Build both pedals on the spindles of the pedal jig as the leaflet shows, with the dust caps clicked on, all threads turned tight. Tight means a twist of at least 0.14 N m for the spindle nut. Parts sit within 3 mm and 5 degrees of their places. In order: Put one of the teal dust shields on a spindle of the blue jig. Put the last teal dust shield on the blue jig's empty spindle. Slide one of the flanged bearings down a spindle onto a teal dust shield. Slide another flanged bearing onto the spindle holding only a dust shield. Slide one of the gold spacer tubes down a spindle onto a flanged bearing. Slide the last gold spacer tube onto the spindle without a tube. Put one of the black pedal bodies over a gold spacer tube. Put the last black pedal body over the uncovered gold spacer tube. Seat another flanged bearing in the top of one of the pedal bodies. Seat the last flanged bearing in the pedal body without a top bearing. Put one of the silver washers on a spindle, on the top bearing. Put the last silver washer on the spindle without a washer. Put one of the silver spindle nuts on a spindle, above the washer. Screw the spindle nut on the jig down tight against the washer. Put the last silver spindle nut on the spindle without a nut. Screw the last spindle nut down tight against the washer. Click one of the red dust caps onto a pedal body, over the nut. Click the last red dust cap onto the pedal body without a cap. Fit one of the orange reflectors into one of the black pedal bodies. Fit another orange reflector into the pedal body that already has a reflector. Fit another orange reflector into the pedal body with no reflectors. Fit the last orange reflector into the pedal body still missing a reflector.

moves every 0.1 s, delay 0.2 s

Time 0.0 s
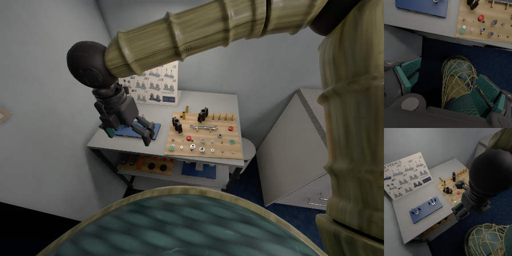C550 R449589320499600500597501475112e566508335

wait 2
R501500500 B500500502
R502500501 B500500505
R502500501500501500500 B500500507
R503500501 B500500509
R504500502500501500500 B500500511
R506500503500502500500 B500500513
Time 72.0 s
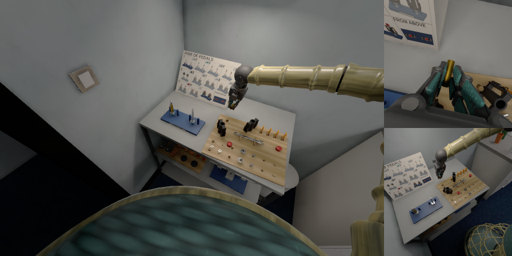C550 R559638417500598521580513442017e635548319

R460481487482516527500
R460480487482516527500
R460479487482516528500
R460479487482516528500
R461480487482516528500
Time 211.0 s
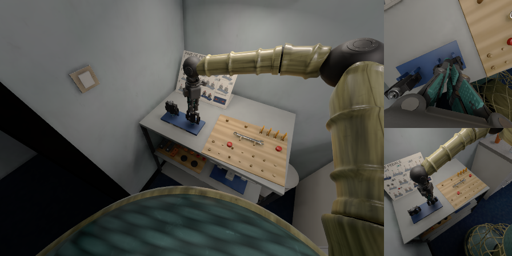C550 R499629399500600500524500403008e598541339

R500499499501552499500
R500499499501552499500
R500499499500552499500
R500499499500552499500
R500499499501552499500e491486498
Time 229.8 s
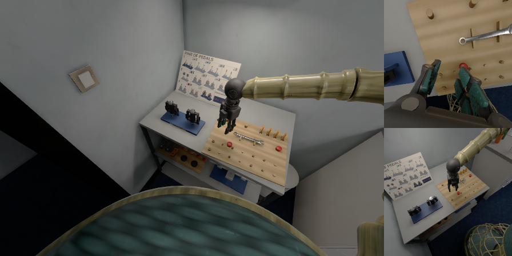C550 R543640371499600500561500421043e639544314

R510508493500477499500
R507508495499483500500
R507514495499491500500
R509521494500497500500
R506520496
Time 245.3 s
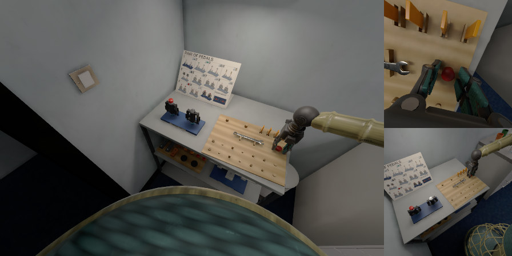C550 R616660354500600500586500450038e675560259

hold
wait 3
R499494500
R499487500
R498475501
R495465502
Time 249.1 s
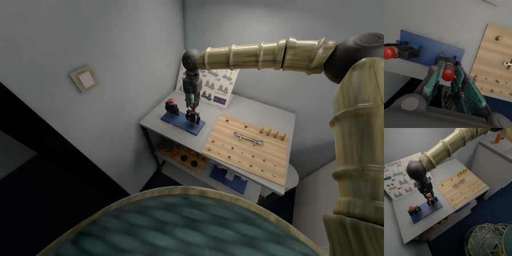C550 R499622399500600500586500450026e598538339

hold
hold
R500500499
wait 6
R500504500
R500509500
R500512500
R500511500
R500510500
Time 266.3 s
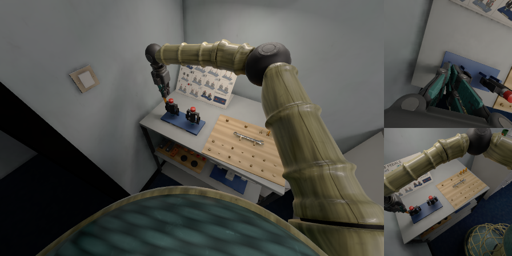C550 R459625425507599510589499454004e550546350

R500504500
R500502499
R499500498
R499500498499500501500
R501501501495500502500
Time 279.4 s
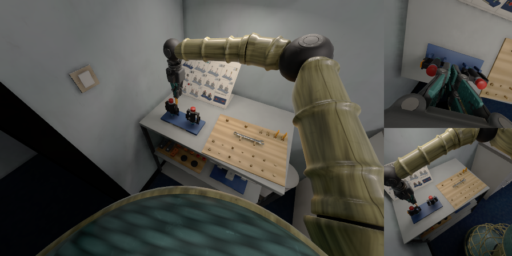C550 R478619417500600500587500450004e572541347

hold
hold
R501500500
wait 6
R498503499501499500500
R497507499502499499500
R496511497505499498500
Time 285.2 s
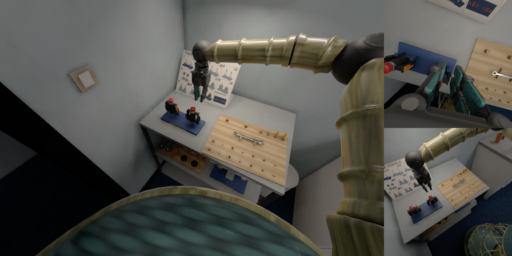C550 R512618408500600501588500452021e602538337

R552508487
R552508488
R551507488499499499500
R551507487
R551508487
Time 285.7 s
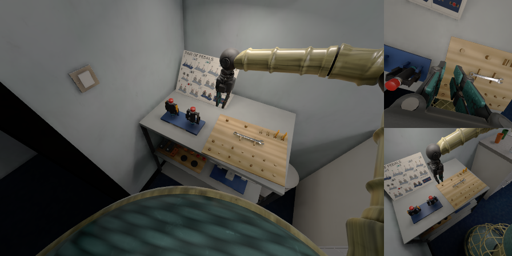C550 R541623401499600500588501453021e625539324

R551507487500500500500
R551507487500499500500
R551508487
R551508487
R551507488
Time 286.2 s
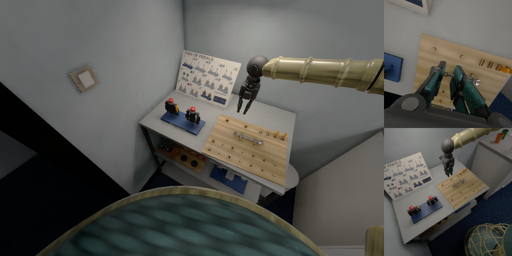C550 R569627394500600500589500454021e644542308

R551507487
R551508487499499500500
R551508487
R550508487500499499500e521511469
R548508488
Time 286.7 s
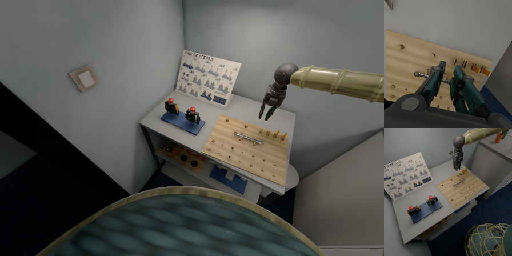C550 R598632386499600500589501455021e659545290

R543509489
R532514492
R520519496
R509519498
R502514499
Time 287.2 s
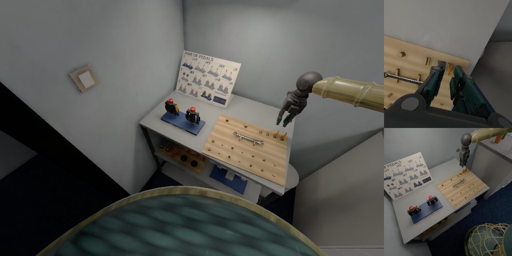C550 R620639381500600500590500456021e668551276

R499507499
hold
hold
hold
hold
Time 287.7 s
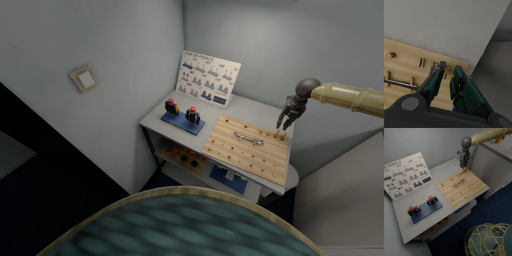C550 R622644380500600500590500456021e669553275

hold
hold
R498499501
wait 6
R500504499500499500500
R500508499
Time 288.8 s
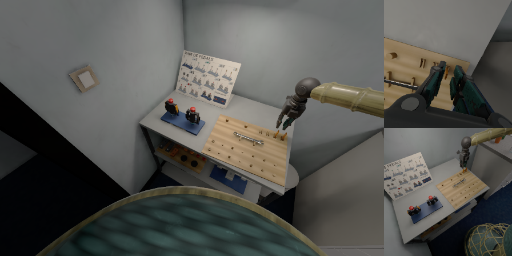C550 R622644380500600500590500456021e669553275

R500512500
R499514500
R499513500
R500508500
R500503499
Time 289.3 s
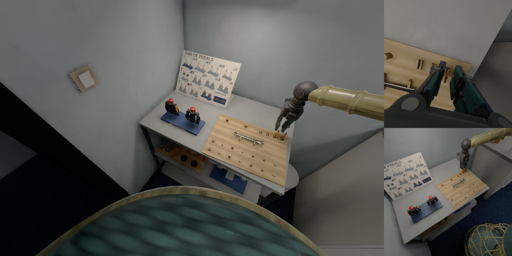C550 R622649380500600500590500457021e668555276

hold
R499500500
hold
R499500500500500500479
hold
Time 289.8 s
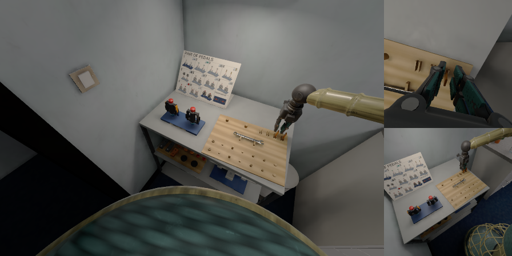C550 R622651380500600500590500457021e668556277

hold
R500499500
hold
hold
hold
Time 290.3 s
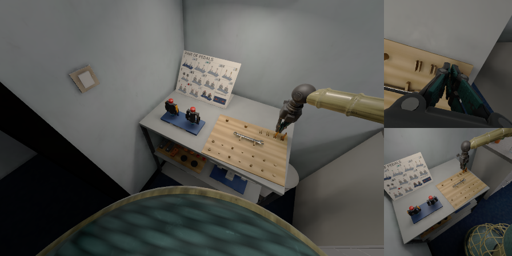C550 R622651380500600500590500457004e668556277

R499494500
R499487500
R498475500
R495465501e500489496
R487461503e498488500
R476464505
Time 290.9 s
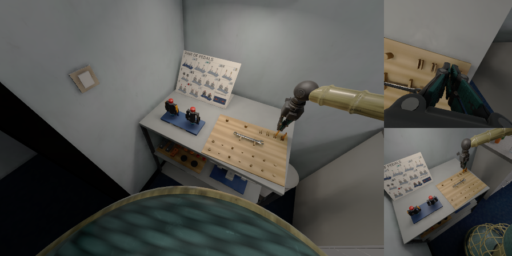C550 R621643380500600500590500456004e669552275

R463473508
R453482510499501500500
R448487511
R448489511500501500500
R447490511
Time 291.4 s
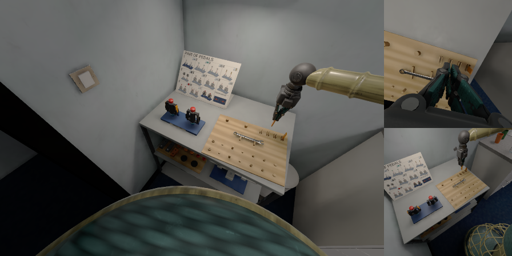C550 R606629383500600500590500456004e664546282

R447490511501501501500e478495530
R447490511
R448491510500501500500
R447490511500501500500
R446490511
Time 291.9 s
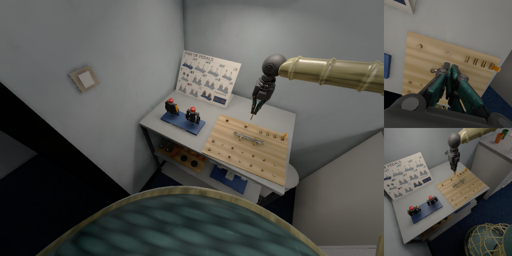C550 R578623390500600500589500454004e651541299

R447490511500501500500
R448490511
R448491511501501501500
R448491511
R447490510
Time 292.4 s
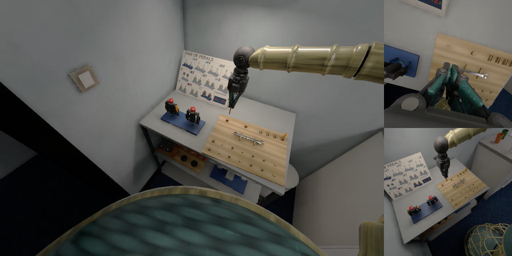C550 R548618396501600499588499453004e633535316

R447490511500501500500
R447490511
R448491510
R449491510501501500500
R451491510
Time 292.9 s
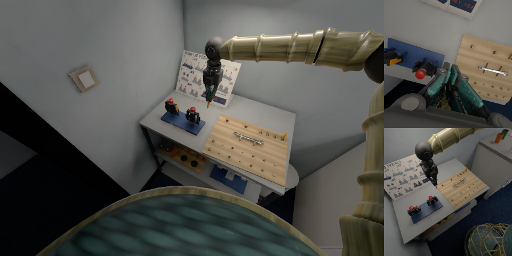C550 R519612403500600499587499451004e612532330

R458496508
R468503506500501501500
R481514504
R491523502
R496522501
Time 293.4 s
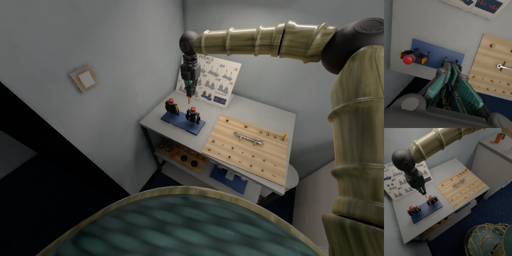C550 R495610408500600499587499450004e591532339

R499515500
R500507500
hold
hold
hold
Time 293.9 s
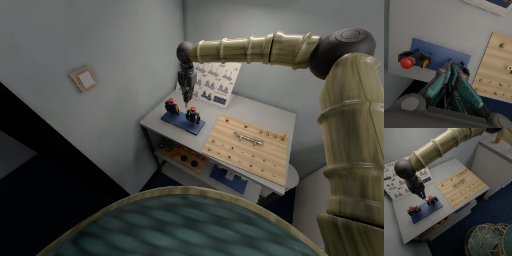C550 R493619408500600499586500450004e589537342

hold
hold
R501500499
hold
hold
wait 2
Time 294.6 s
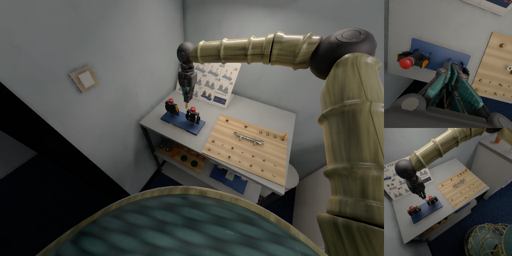C550 R493619408500600500586500450004e589537341

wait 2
R498504499501499499500
R497508498503499498500
R497511497506500496500
R498512496508500495500
R498512495508500494500
R498512495507500495500
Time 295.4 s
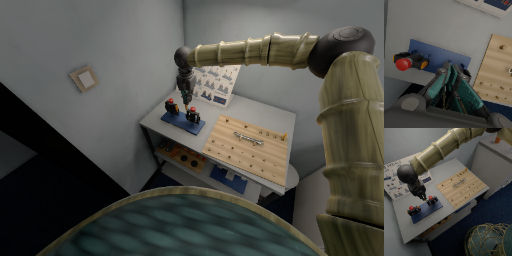C550 R492623407504600506587499450004e587536342

R499510497504500497500
R500507499
R500504500
hold
R499500499
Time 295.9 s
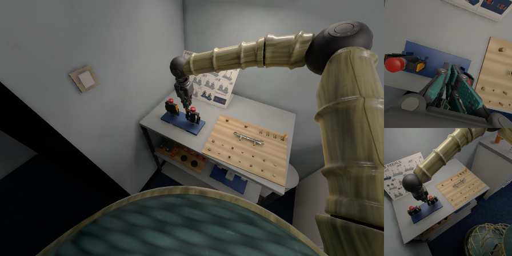C550 R491628406510599514587498450004e584533342

R499500498
R500501500496500502500
R502502503492500504500
R503504505490500506500
R503504505491500506500
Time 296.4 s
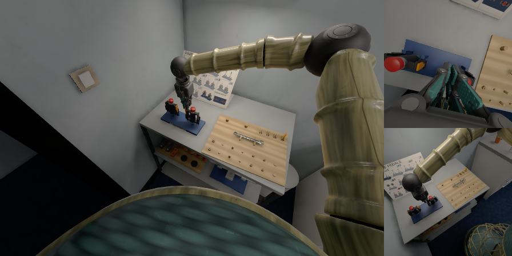C550 R491629406508599510587498450004e585535342

R502502503494500504500
hold
hold
R500502500501500500500
R500504500501500501500
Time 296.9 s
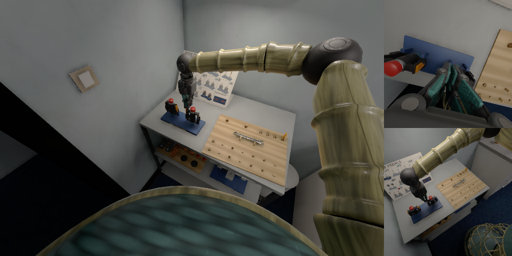C550 R493630408501600499587499450004e588542343

R500504500
R500503501
R500502501
hold
hold
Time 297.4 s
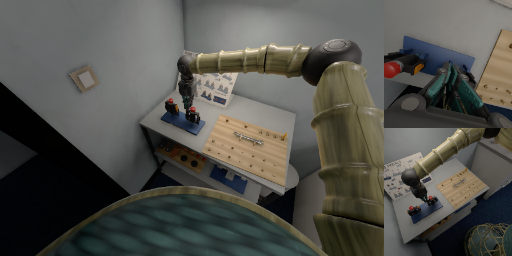C550 R493632408500600500587500450004e588543343

hold
R499500500500500500510
R499500500500500500507
hold
hold
hold
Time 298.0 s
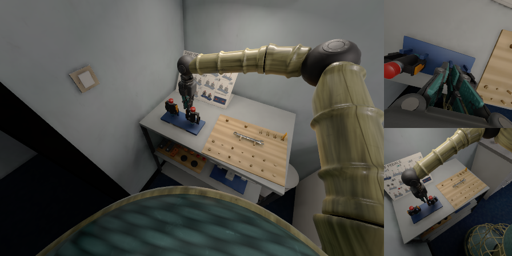C550 R493632408500600500587500450014e588543343

hold
R500494500
R501486499
R502475499
R505467499
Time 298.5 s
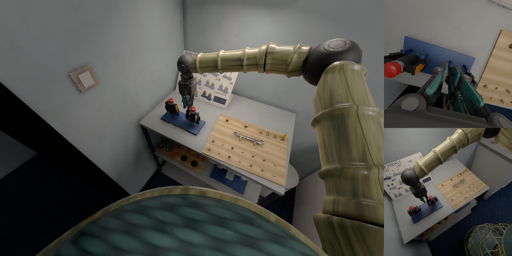C550 R493630408500600500587500450013e588543343

R514468497
R524476494500500500508
R537488492
R547499490500499500500
R551506489
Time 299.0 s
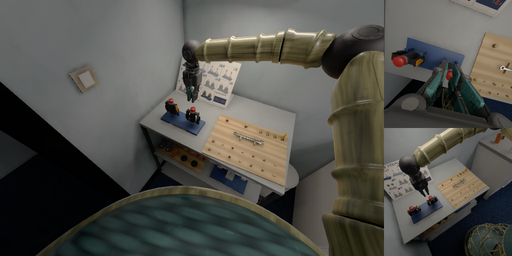C550 R504616405500600500587500450021e599534337

R552508488499499500500
R553508488
R553508488
R552508488
R552508488500499500500
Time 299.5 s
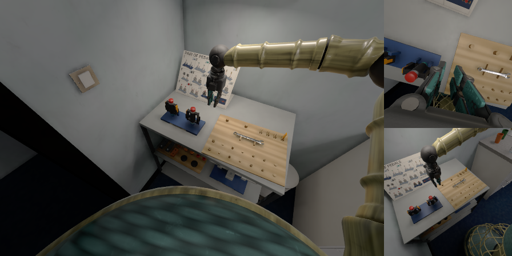C550 R529619399500600500588500452021e618535327

R553508489
R553508488499499499500e535509472
R553508488
R553509489
R552508488
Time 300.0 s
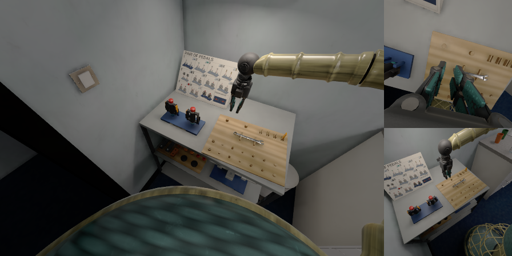C550 R562624392500600500588500453021e643539309

R552508487500499500500
R552508488
R552508489
R552508488499499499500
R552508488e522512468
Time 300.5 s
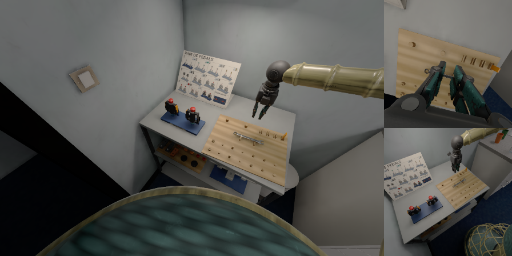C550 R588629386499600500589501454021e656543294

R552508488
R552508488500499500500
R550508489
R545510490
R533515492
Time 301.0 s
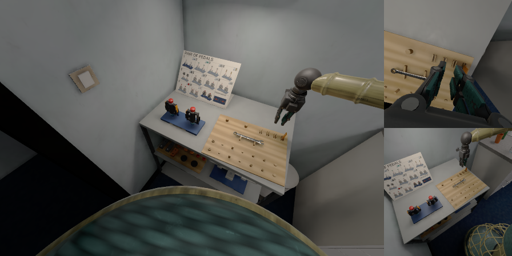C550 R617634379499600500590501456021e667548276

R521520495
R510519498
R503514499
R499507500
R499502500
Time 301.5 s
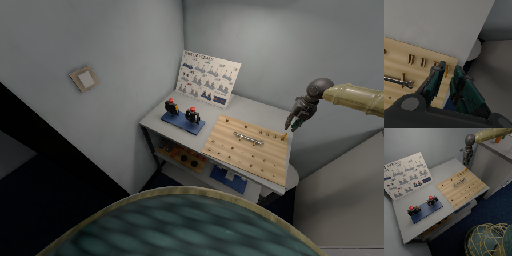C550 R631643376499600500590500456021e671553268

hold
hold
hold
R499499500
hold
R498499500
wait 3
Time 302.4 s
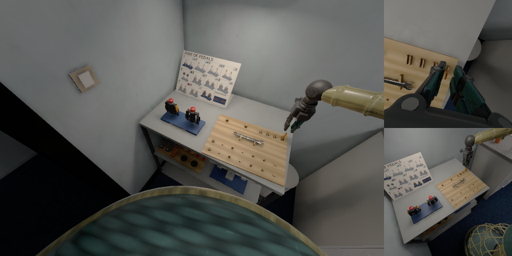C550 R631644376500600500590500456021e672553268

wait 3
R500503500
R500508500
R500512500500499500500
R499514500
R499512500
R499508500
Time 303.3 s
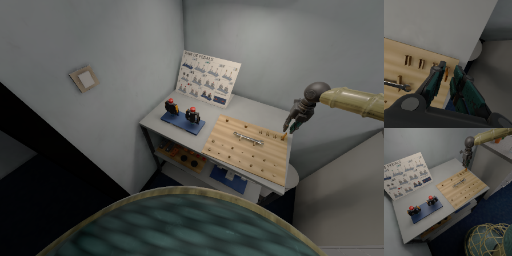C550 R631647376500600500590500456021e671554269

hold
R500501499
hold
hold
R499499500500500500479
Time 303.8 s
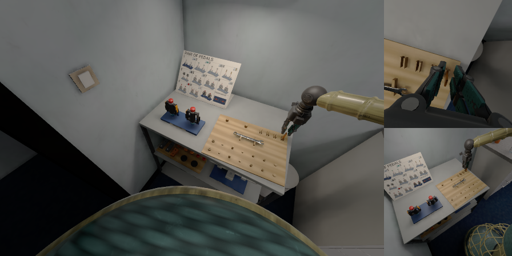C550 R631651376500600500590500457021e671556270

hold
hold
hold
hold
hold
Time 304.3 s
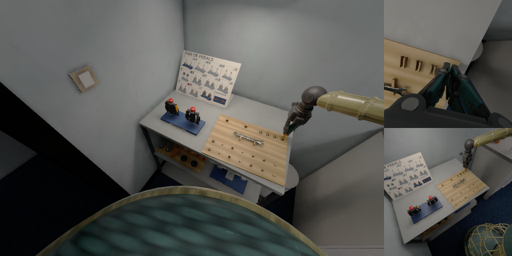C550 R631651376500600500590500457004e671556270

R499494500
R499487500e501499497
R498475500
R496466501
R488462502
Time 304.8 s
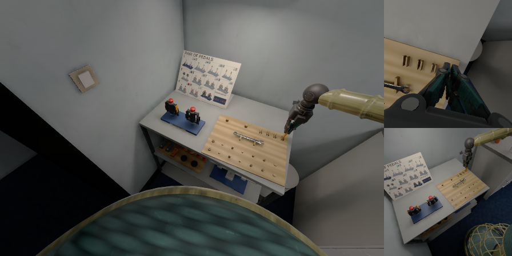C550 R631647376500600500590500457004e671555269

R477465504
R464473507500501499500
R455481509
R449487509499501500500e486491527
R448490509
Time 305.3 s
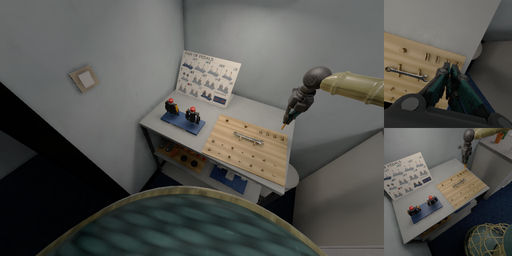C550 R616629379501600500590500456004e668546274

R448491509500501501500
R447491509
R447491509500501500500
R447491510
R448491510501501500500
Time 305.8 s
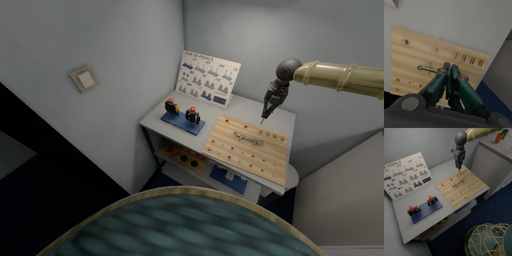C550 R590624383500600500589500454004e660542287

R448491509e475493529
R448490508500501501500e473495530
R448491509
R447491510
R447492509500501500500
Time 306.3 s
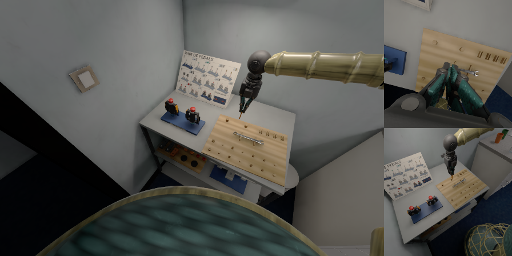C550 R561619389500600500588500452004e645537305

R448491509
R448490509501501500500
R448490509
R449492508500501501500
R453494508
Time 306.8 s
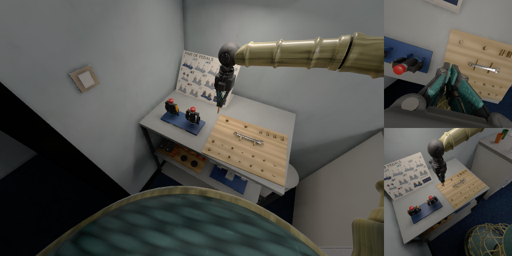C550 R529614395501600500587499451004e622531324

R460497507
R472506505501501500500
R483515503
R492517501
R498514500
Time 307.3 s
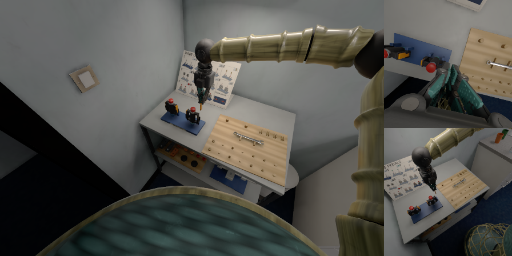C550 R511615398500600500586499450004e607531333

R500507499
hold
hold
hold
hold
hold
